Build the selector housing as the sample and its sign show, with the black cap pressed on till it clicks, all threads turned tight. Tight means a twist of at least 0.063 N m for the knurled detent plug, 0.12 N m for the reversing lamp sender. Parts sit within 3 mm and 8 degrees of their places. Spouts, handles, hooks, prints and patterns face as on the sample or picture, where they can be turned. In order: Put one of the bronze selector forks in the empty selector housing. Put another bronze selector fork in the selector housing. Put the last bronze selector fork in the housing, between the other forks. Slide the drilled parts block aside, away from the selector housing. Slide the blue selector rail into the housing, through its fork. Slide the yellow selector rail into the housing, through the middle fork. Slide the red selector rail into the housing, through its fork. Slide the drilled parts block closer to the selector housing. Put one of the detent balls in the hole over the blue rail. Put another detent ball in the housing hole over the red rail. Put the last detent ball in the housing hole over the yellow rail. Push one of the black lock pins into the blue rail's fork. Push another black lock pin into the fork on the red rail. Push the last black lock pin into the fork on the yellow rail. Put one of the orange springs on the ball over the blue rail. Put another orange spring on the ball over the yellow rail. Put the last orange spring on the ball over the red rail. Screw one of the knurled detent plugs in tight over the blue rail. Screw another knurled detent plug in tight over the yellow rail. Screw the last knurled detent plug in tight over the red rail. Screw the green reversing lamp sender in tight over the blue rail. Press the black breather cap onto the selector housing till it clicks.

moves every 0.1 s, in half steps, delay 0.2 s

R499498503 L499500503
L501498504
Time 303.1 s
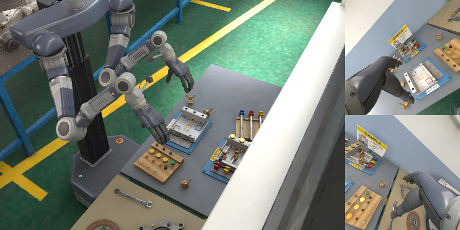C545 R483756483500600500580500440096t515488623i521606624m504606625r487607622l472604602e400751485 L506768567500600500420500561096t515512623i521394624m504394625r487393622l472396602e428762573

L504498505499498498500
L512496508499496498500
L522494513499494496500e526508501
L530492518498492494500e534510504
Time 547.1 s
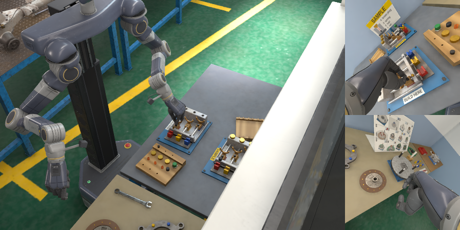C545 R400781431500600500508500400011t518529606i518565608m506543574r490540566l479539559e341759504 L504819556500600500417500555000t512458623i518449626m507457567r490459559l478459554e484776650

hold
L498502501
L498506501
L498510501t502498499
L499512503t503496499i500504499l500501501
L499514503t504487495i502512495
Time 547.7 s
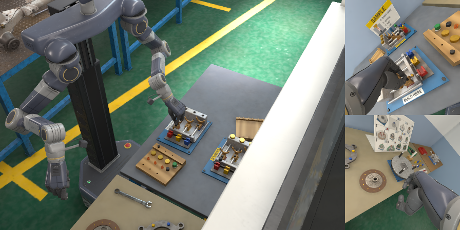C545 R400781431500600500508500400011t518529606i518565608m506543574r490540566l479539559e341759504 L504820556500600500417500555000t511458623i518449626m507457568r490458560l478459554e484776650

L497518503t505479491i503520490m500499499r500500499l500500499
L497522503t506478491i502520490m500500497r499499498l501499498
L503524503i502520489m500500497r499499497l501499498
L508526503m500500497l500499498
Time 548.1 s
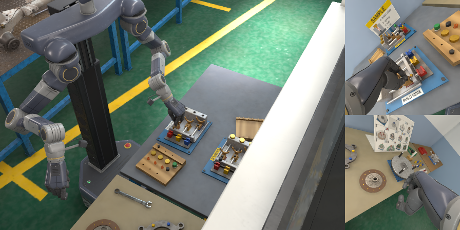C545 R400781431500600500508500400011t518529606i518565608m506543574r490540566l479539559e342759504 L503821556500600499417501555000t509455622i521453624m507456568r490458560l478460555e484776650

L510528503i503510494m500499498r500499498
L511528500t509485495i502509495m500499498l500499499
L504502499500500500500
L504502500r500500499l500500499
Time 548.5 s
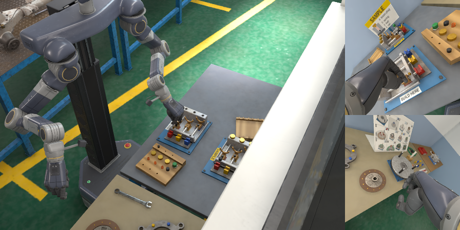C545 R399781432500600500508500400011t518529606i518565608m506543574r490540566l479539559e341759504 L502822556500600499417501555000t508450620i519464619m507456564r490457557l478459552e484776650

Li502510494
R501498502 Lt509485493m500500499
Lt508486493i502509495
Li503508495
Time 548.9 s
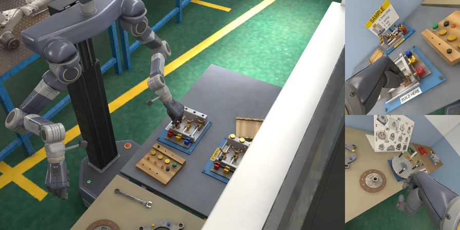C545 R400781431500600500508500400011t518529606i518565608m506543574r490540566l479539559e342759504 L503821556500600499417501555000t508450621i519464620m506455563r490457556l478458551e485776650

Lt507493497i502502498m500500498r500499498l500499499
Lt506502502i500494502m500499497l500499498
Lt506505503i500490503m500501500r500499500l501500500
Lt506502502i501493503m500501504r500501503l501501503
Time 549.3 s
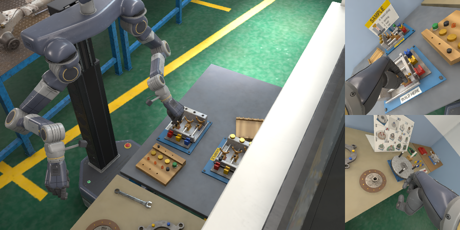C545 R400781431500600500508500400011t518529606i518565608m506543574r490540566l479539559e341759504 L503821556500600499417501555000t508450620i519464619m506455562r490457555l478458551e485776650

L503502501t506494498i501503498m500501505r500502504l501502504
L503498501t506493498i501504498m500501504
L503492501t505501500i502494502m500501504r500502503l501501502
L503484501t504512503i500481506m500499504r500502504l501502503
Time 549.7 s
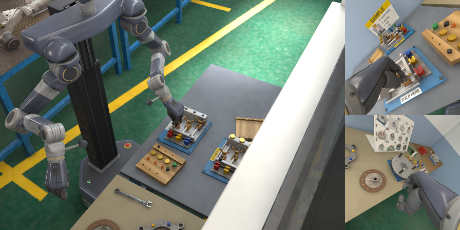C545 R400781431500600500508500400011t518529606i518565608m506543574r490540566l479539559e342759504 L503821556500600499417501555000t508451621i519462619m506455564r490457557l478459552e485776650

L501478502t504523504i499470507m500499505r500501506l500501505
L497476503t503523504m500500506r500500505
L497478503t502514502l500499503
L499486503t501504500i499496500m500501503r500500502l501500502
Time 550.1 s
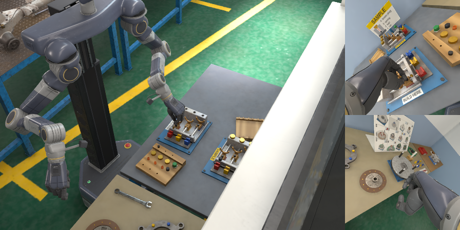C545 R400781431500600500508500400011t518529606i518565608m506543574r490540566l479539559e341759504 L503818556500600499417501555000t510460623i520447623m506455569r490460562l479461556e485776650

L500494500t502500500i499500500
L500498500i499501500
L499498503i498501500
Lt501500500
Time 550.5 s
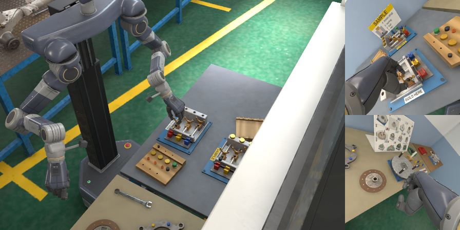C545 R400781431500600500508500400011t518529606i518565608m506543574r490540566l479539559e341759504 L503815556500600499417501555014t512473625i518433625m506456574r490460566l479461560e485776649

hold
hold
L503510503501500502500t501499500i499501500
L506518504
L506522504
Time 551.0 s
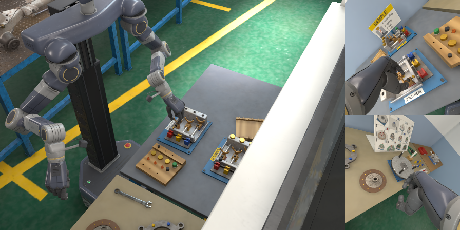C545 R400781431500600500508500400011t518529606i518565608m506543574r490540566l479539559e341759504 L503815556500600499417501555013t514473625i516434625m506456574r490460566l479461560e485776649

L503520503
L501512502
hold
hold
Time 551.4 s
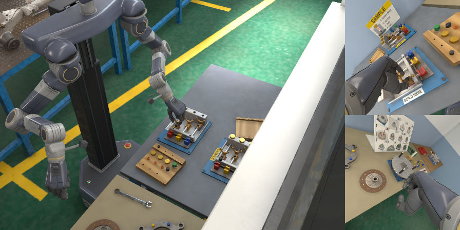C545 R400781431500600500508500400011t518529606i518565608m506543574r490540566l479539559e341759504 L504819556500600500417500555012t515472625i515434625m507456574r490460566l479461560e485776650

Lt500495500i500504500
Lt500494500i500505500
Lt500494500i500505500
Lt500494500i500505500
Lt500494500i500505500
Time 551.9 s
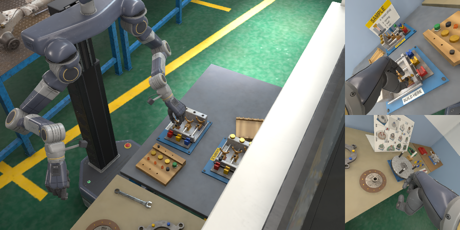C545 R400781431500600500508500400011t518529606i518565608m506543574r490540566l479539559e341759504 L504820556500600500417500555005t515467625i515438625m507456574r490460566l479461560e485776650

Lt500494500i501505500
Lt500494500i501505500
Li501505500
Lt500497499i500503499
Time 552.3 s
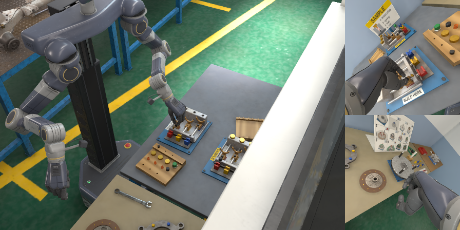C545 R400781431500600500508500400011t518529606i518565608m506543574r490540566l479539559e341759504 L504820556500600500417500555000t515461625i516443626m507456574r490460566l479461560e485776650

Lt501492497i501507497m500500499r500500499l500500499
Li501506498m500500497r500500497l500500497
Lt501494498i501505499
Lm500500497r500500497l500500497
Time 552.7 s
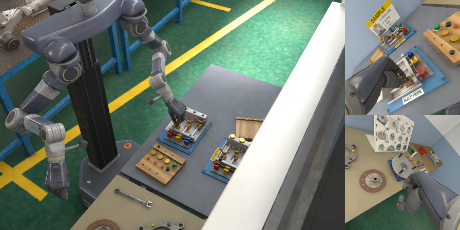C545 R400781431500600500508500400011t518529606i518565608m506543574r490540566l479539559e341759504 L504820556500600500417500555000t515457624i516447625m507456574r490460566l479461559e485776650

Lm500500497r500500497l500499498
L499504503i500504498m500500497r500499498
L499508503t500495498
L501510502r500499499
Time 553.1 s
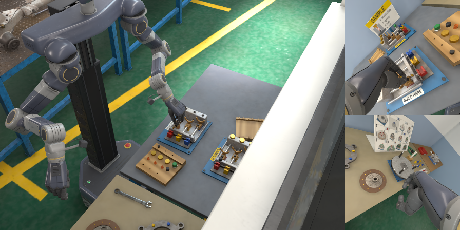C545 R400781431500600500508500400011t518529606i518565608m506543574r490540566l479539559e341759504 L504820556500600500417500555000t515457624i517446626m507456570r490460562l479460556e485776650

L501512502502500499500t501493498i501506498
L499516503t501488496i502512496m500500499l500500499
L500520504t502485495i503515495m500500497r500499498l500499498
L501524504i503515494r500500497
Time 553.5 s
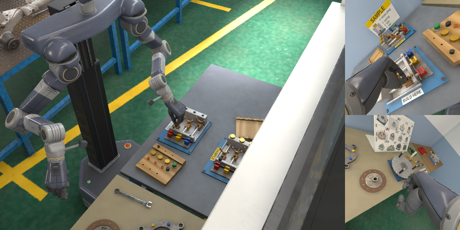C545 R400781431500600500508500400011t518529606i518565608m506543574r490540566l479539559e342759504 L504821556500600500417500555000t514457624i516446625m507456568r490459561l478460555e485776650

L501528504m500500497r500499497l501499498
L501534504m500499498l500499498
L504536505t503486495m500499498r499499498
L504540505l500500499
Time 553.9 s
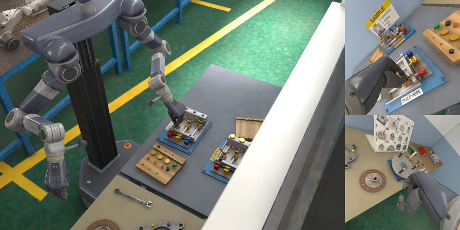C545 R400781431500600500508500400011t518529606i518565608m506543574r490540566l479539559e342759504 L504821556501600499417501555000t514455624i518447626m507456565r490458558l478459553e485776650

L504502500500500500500l500500499
hold
hold
Lt503490497i500509497
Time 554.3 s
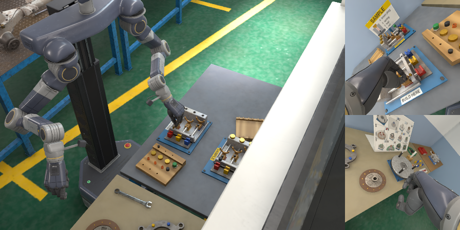C545 R399781432500600500508500400011t518529606i518565608m506543574r490540566l479539559e341760504 L503821556501600499417501556000t513455624i518446626m507455563r490457556l478458551e485776650

Lt502493498i499507498m500500502r500500501l501501501
Lt503492497m500501503r500501503l501501502
Lt503491497i501509497l501501502
L501498502t503490496i502510496m500500501r500500501
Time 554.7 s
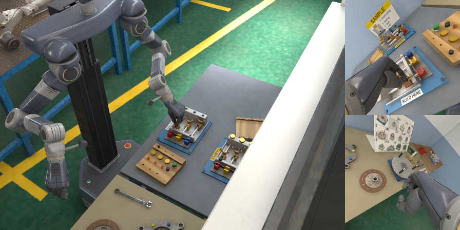C545 R400781431500600500508500400011t518529606i518565608m506543574r490540566l479539559e342759504 L504821555501600499417501556000t513456624i517447626m507455564r490457556l478458551e485776650

L501486502t503488496i502511495
L491476488500504500500t503491497i501508497
L477472468502508499500t503502499i500499499m500501504r500501503l501501502
L462476446503512497500t502513500i499490500m500501506r500502504l501501506
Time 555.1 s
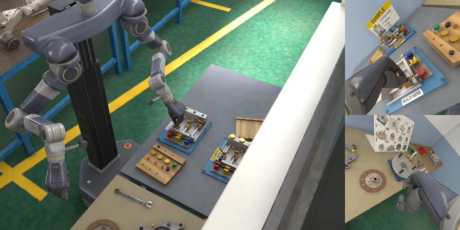C545 R400781431500600500508500400011t518529606i518565608m506543574r490540566l479539559e341759504 L504820555501600499417501556000t513456624i517447625m507456566r490458559l478459553e485776650

L451482427504516494500t502515500i499488500m500500505r500501503l500501505
L455492432505516496500m500499503r500500502l500500504
L465498453503512497500i499495500m500500502r500500502
L477500466503508497500r500500502e449518461
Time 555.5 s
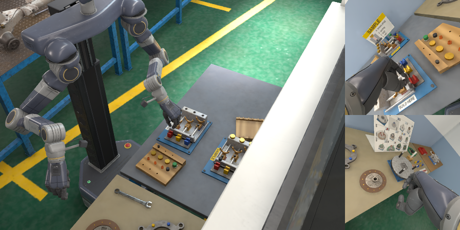C545 R400781431500600500508500400011t518529606i518565608m506543574r490540566l479539559e341759504 L497815544503600501422501563004t515466624i516439625m507457571r490460562l479461558e481783637

L480500469501508497500m500500502r500500502e441516462
L479500472501508497500r500500502e462510467
L475504469501508497500e514500469
L468510454503512497500e564490459
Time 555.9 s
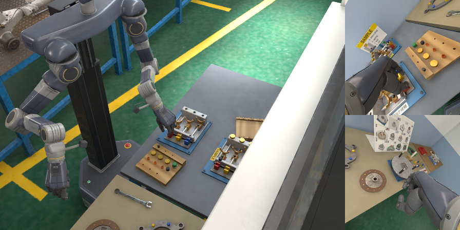C545 R400781431500600500508500400011t518529606i518565608m506543574r490540566l479539559e341759504 L491815535504600504427501569012t515472624i515435625m507456574r490460565l479461560e469787626

L465512447502514495500e566486447
L472512459e534490459
L484514480500504500500
L492510495
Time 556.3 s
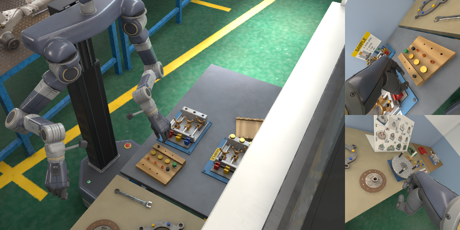C545 R400781431500600500508500400011t518529606i518565608m506543574r490540566l479539559e342759504 L485817525508600506433501574012t515472624i515434625m507456575r490460566l479460560e477786617

L496504500498502501500
hold
hold
hold
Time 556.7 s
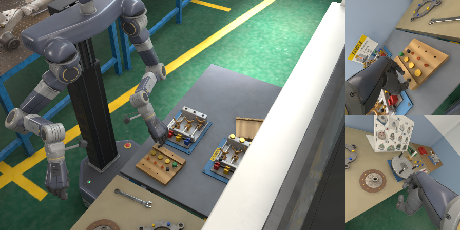C545 R400781431500600500508500400011t518529606i518565608m506543574r490540566l479539559e341759504 L482819522508600506435501576012t515472624i515434625m507456575r490460566l479460560e478785615

L500510504502500499500
L500520506
L500522504
L499518503
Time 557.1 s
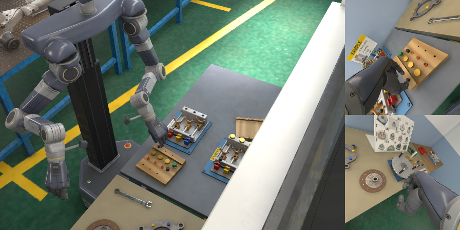C545 R400781431500600500508500400011t518529606i518565608m506543574r490540566l479539559e341759504 L482821522508599507435500576012t515472624i515434625m507456575r490460566l479460560e478785615

L497512503
L499504503
hold
L501500502
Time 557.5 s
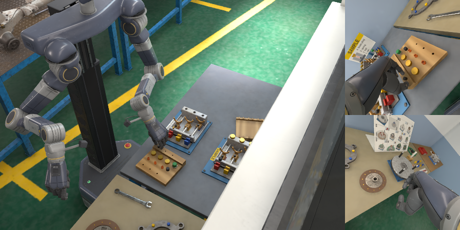C545 R400781431500600500508500400011t518529606i518565608m506543574r490540566l479539559e341759504 L482824523508599507435500576012t515472624i515434625m507456575r490460566l479460560e476786616

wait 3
L501500504
L501502504t499497500i500504500
Lt500496500
Lt500496500i501505500
Lt500496500i501505500
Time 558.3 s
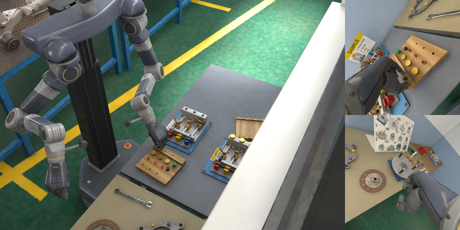C545 R400781431500600500508500400011t518529606i518565608m506543574r490540566l479539559e341759504 L483824523508599506435500576011t515472624i515435625m507456575r490460566l479460560e476786616

Lt500497500i501506500
Lt500497500i501506500
Lt500499500i501507499
Lt500501500i501507499
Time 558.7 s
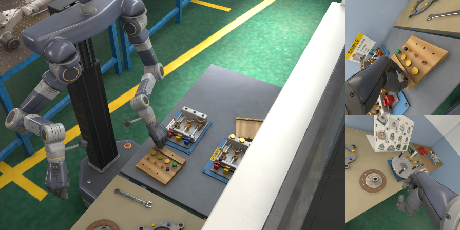C545 R400781431500600500508500400011t518529606i518565608m506543574r490540566l479539559e342759504 L483824522508599506435501576004t515467624i516439626m507456575r490460566l479460560e476786616

Lt500499500i500504500
Lt501493498i501506498m500500499r500500499l500500499
Lt501487496i502510496m500500497r500500497l500500497
Lt501484495i502514494
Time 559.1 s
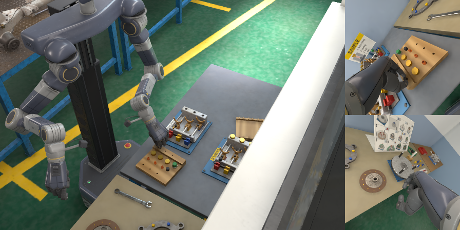C545 R400781431500600500508500400011t518529606i518565608m506543574r490540566l479539559e342759504 L483824522508599506435501576003t515468625i516444626m507456575r490460566l479460560e476786616

L499500503i502514494m500500497r500500497l501500497
L499490503m500500497r500500497l501499498
L500476504m500500497l501499498
L499464503m500500497r500500497l500500498
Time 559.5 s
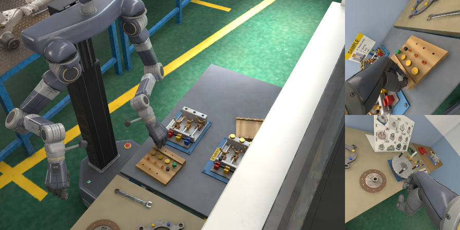C545 R400781431500600500508500400011t518529606i518565608m506543574r490540566l479539559e342759504 L483824523508599506435500576000t515465624i516444626m507456571r490460563l479460557e476786616

L500458504
L498458518t502486496m500500497r500499497l500500498
L499464532e491504516
L500476540502500499500m500500497r500499498l500499498e474508527
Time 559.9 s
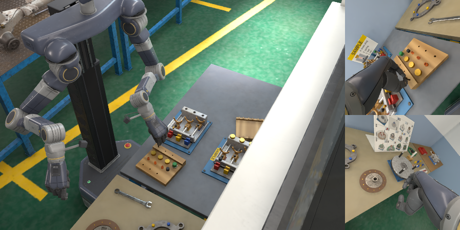C545 R400781431500600500508500400011t518529606i518565608m506543574r490540566l479539559e341759504 L482818523508599507435500576000t515465624i516444625m507456568r490460559l479460554e478786615

L503484542e440514533
L502488540t502486495m500500497r500499499e387516534
L501488538498500501500e342508523
L505486543e329490511
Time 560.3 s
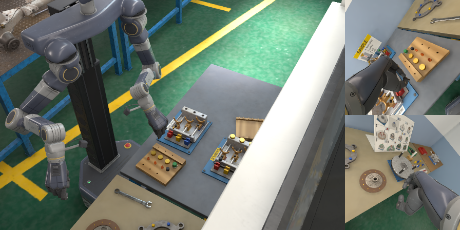C545 R400781431500600500508500400011t518529606i518565608m506543574r490540566l479539559e341759504 L483812530508599507435500576000t515465624i516444625m507456565r490459557l478459552e470788620

L520482563m500499500r499499499l500499499e345472507
L534482583502500499500e382466515
L551484583
L567484569
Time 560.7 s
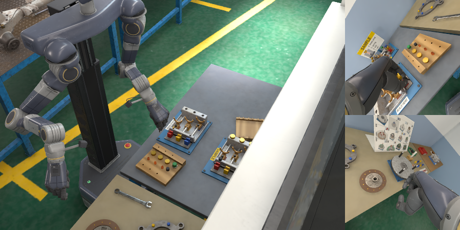C545 R400781431500600500508500400011t518529606i518565608m506543574r490540566l479539559e341759504 L485809540507600506435500576000t515465624i516444625m507455563r490458556l478459551e436786624

L585488549
L596496532
L594508516502500499500
L586518506
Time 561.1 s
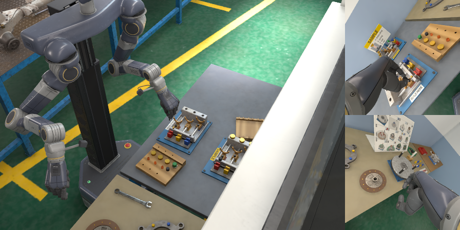C545 R400781431500600500508500400011t518529606i518565608m506543574r490540566l479539559e342759504 L499805555508599507435500576000t515465624i516444625m507455563r490457556l478458551e430784624

L561534503
L532544501
L513540500
L503528501
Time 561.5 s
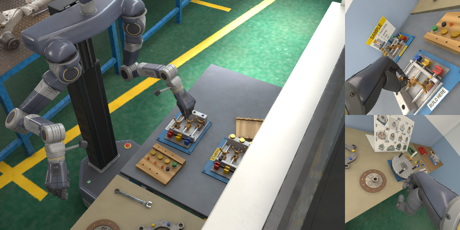C545 R400781431500600500508500400011t518529606i518565608m506543574r490540566l479539559e342759504 L518811557507599508435499576000t515465624i516444625m507455563r490457556l478458551e444788621

L499516503
L499508503
hold
hold
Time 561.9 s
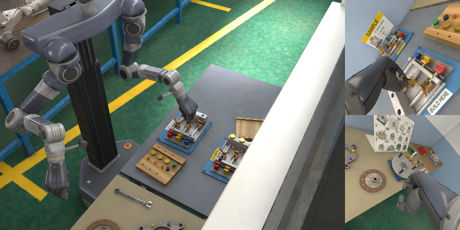C545 R400781431500600500508500400011t518529606i518565608m506543574r490540566l479539559e341759504 L519816556508599508435499576000t515465624i516444625m507455563r490457556l478458551e443788621

hold
L499500503495500498500
L497502503492500497500
L497504503495500498500
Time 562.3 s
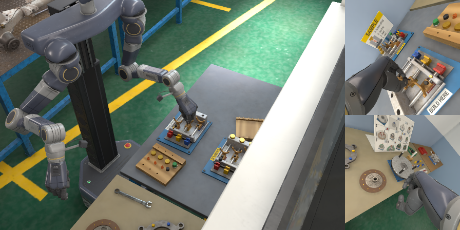C545 R400781431500600500508500400011t518529606i518565608m506543574r490540566l479539559e342759504 L519817556508599507435500576000t515465624i516444625m507455563r490457556l478458551e442788621

L499504503497500499500
L501506502
L501506502
L499506503
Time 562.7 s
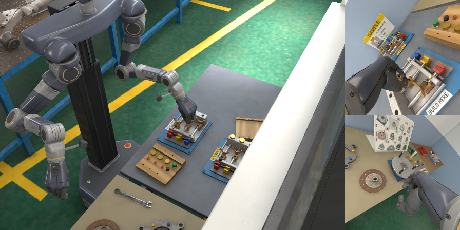C545 R400781431500600500508500400011t518529606i518565608m506543574r490540566l479539559e342759504 L518818556510599504435503576000t515465624i516444625m507455563r490457556l478458551e439787621

hold
hold
hold
Lt503483494i503518493
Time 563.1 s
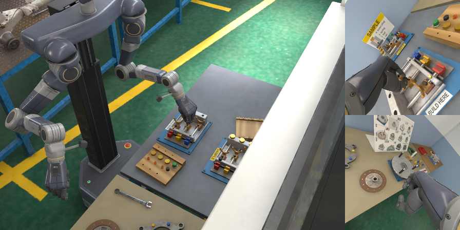C545 R400781431500600500508500400011t518529606i518565608m506543574r490540566l479539559e342759504 L518818556510599504435504576000t515464624i516444625m507455563r490457556l478458551e438787621

Lt505472487i506528486r500500501l501501501
L500504504t506466483i507533481
L500508504i507534481
L499512503r500499499l500499499
L499516503
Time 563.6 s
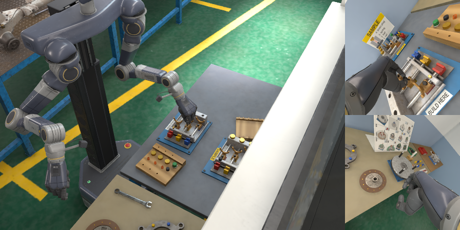C545 R400781431500600500508500400011t518529606i518565608m506543574r490540566l479539559e342759504 L518819556510599504435504576000t515463623i516444625m507455563r490458557l478459552e438787621

L499520503
L500522504
L499498503501500502500
hold
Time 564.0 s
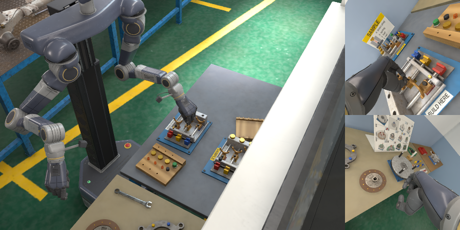C545 R400781431500600500508500400011t518529606i518565608m506543574r490540566l479539559e342759504 L519820556511599503435505576000t514462623i516443626m507455563r490457556l478458551e438787621

L501498502t506469484i507536479
hold
hold
hold
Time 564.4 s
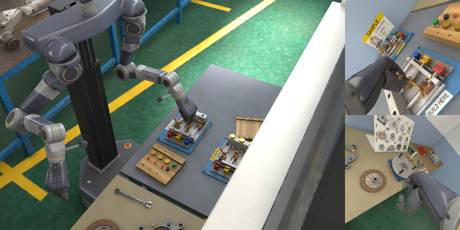C545 R400781431500600500508500400011t518529606i518565608m506543574r490540566l479539559e342759504 L519819556510599504435504576000t515462623i516443626m507455563r490457556l478458551e438787621

L499498503t503480492i504523490
L499496503t500497499i500504499
Lt500501500i500499500
Lt500502500i500498500
L501492504498500505500t500503499i500497499
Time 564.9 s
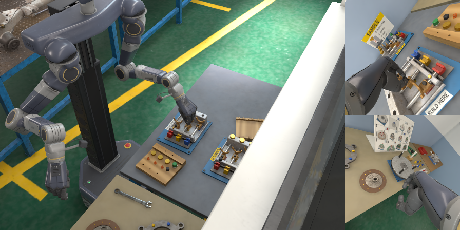C545 R400781431500600500508500400011t518529606i518565608m506543574r490540566l479539559e341759504 L518819556510599504435504576000t515464624i516442626m507455563r490457556l478458551e438787621

L501488504495500510500t500506500i499494499m500501502r500501501l500501501
L503486501494500513500m500499504r500501502l501503503
L503488501496500512500t500503501m500500505r500502506l501503504
L501492502i500499500m499501503r500501504l501501505
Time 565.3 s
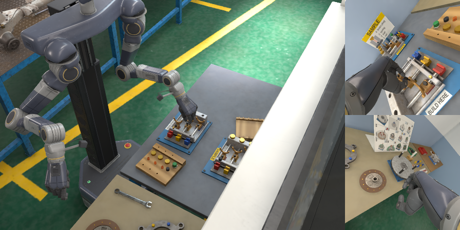C545 R400781431500600500508500400011t518529606i518565608m506543574r490540566l479539559e342759504 L518818556506600502435502576006t515467623i516439625m507455564r490457556l478458551e440787621

L499496503499500503500m499503505r500503504l500500503
L499498503i500501500m500502504r500502504
Lt500496500i500504500m500500505r500500505l501500503
Li500505500
